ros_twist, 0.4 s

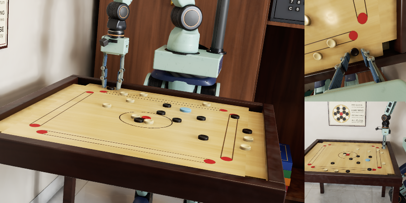R 251 -232 24, 1 0 -100, 0 -100 0, 45. Base. Camera 1981 273 428, -95 -18 -25, -22 97 11

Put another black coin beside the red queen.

twist: {linear: {x: 0.000, y: 0.001, z: -0.002}, angular: {x: 0.00, y: 0.00, z: 0.00}}
gripper: {position: 0.025}
cmd_vel: {linear: {x: 0.000, y: 0.000}, angular: {z: 0.000}}
